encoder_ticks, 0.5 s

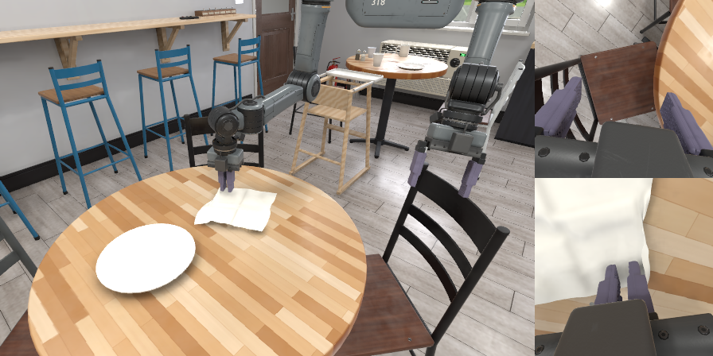R joints 0 2 24 90 27 -90 -49, 377 -453 809, 0 -3 -100, -3 -100 3, 13. L joints 11 -5 -19 101 0 -95 19, 518 71 970, 29 -12 -95, -2 -99 11, 94. Torso joints 537. Base. Camera 1142 -162 1330, -83 -18 -52, -21 98 0
2054,2070,2325,3070,2351,1019,1485,13,2175,1994,1833,3199,2045,966,2266,94,537,0,0,2048

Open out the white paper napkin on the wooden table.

2056,2054,2341,3045,2339,1052,1475,19,2174,1994,1833,3199,2045,966,2266,94,537,0,0,2048
